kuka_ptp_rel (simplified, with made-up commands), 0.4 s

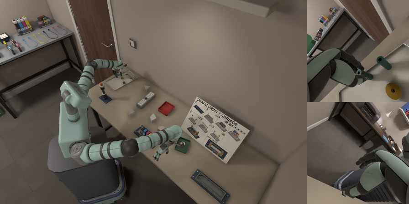R joints 119 50 -127 61 -98 140 -54, 522 -308 180, 0 0 -100, -95 -30 0, 63, tips 13 2 105, 18 77 106, 3 77 105. L joints 89 93 -119 65 -118 84 -89, 375 728 49, 1 0 -100, 52 -85 0, 8, tips 13 -27 104, 18 -49 105, 3 -48 106. Torso joints 224. Base. Camera 329 -839 1314, 18 65 -74, 96 -28 -1

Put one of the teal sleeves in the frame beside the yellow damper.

R: PTP_REL {A1 -0.07, A2 -0.09, A3 -0.04, A4 -0.17, A5 0.00, A6 0.04, A7 -0.13}
R: GRIP(63.0)
L: PTP_REL {A1 14.30, A2 5.03, A3 -0.10, A4 5.13, A5 -11.67, A6 16.58, A7 -8.91}
L: GRIP(0.0)
L: SET_thumb({thumb_x 0.5, thumb_y -1.0, thumb_z 0.4})
L: SET_index({index_x -0.5, index_y 2.6, index_z -0.7})
L: SET_middle({middle_x 0.5, middle_y 1.6, middle_z -0.5})
